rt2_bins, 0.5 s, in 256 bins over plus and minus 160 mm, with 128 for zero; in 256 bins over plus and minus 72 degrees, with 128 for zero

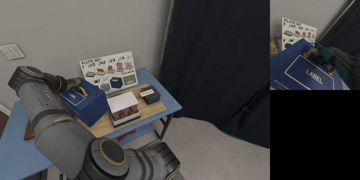R 450 214 1135, 18 3 -98, 45 -89 5, 0, tips 52 82 67, 19 39 47, 5 38 46. Base. Camera 13 126 1512, 64 -30 -71, -42 -91 0

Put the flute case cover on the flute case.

0 121 81 131 127 128 158 255 128 128 128 128 128 128 128 127 127 128 128 128
